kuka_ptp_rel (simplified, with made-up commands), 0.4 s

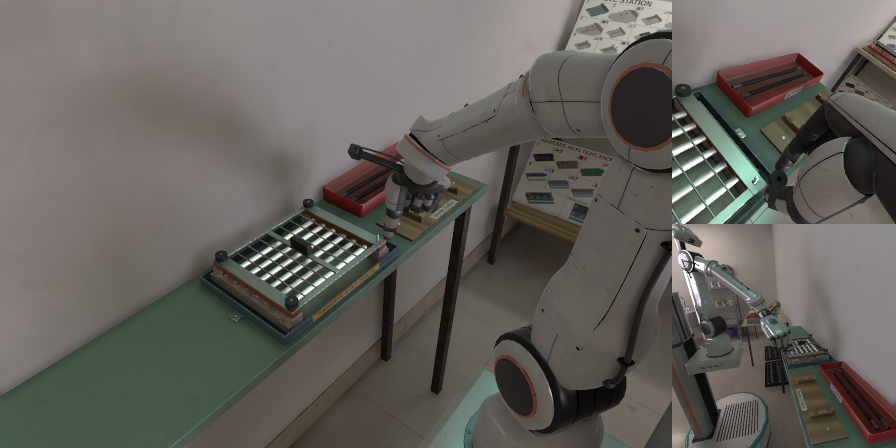R joints 29 -11 138 -45 25 68, 463 -248 959, 19 9 -98, 39 -92 -1, 7, tips 22 46 177, 22 86 178, 9 63 90, -14 61 80, -31 59 73. Torso joints 477. Base. Camera 2 470 1570, 53 -62 -58, -77 -64 -2

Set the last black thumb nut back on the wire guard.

PTP_REL {A1 -2.15, A2 1.70, A3 -1.15, A4 -3.01, A5 0.80, A6 4.20}
GRIP(0.0)
